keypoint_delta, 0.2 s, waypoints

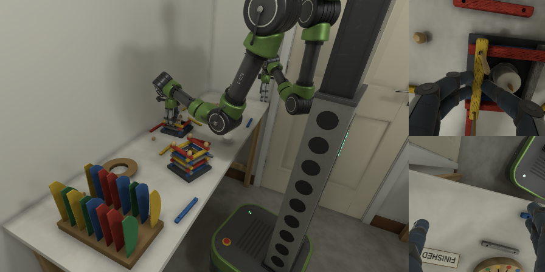R 390 478 1383, 0 100 0, -10 0 -99, 126, tips 0 -75 145, 12 75 147, -12 74 147. L -135 532 1054, 0 100 0, 40 0 91, 8, tips 0 13 145, 12 -12 147, -12 -12 146. Base. Camera 1381, 3 50 87, 100 -5 0

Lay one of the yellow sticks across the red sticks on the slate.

R500500500499500495500500504t500500500i500500500m500499500 L500501500498499494504499508t500495498i500505498m500504498
